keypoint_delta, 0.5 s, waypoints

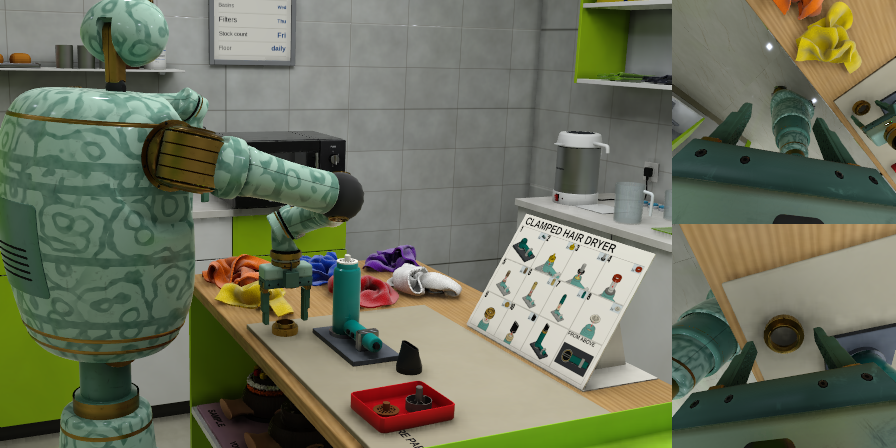R -99 597 1823, 0 100 -1, 92 0 39, 80. L -343 360 2016, -1 100 0, 85 0 -53, 86. Base. Camera 647, 1 21 98, 100 -3 0

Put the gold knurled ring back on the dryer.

R498520501501501499501500499 L500500500501501500501501500 B500500500
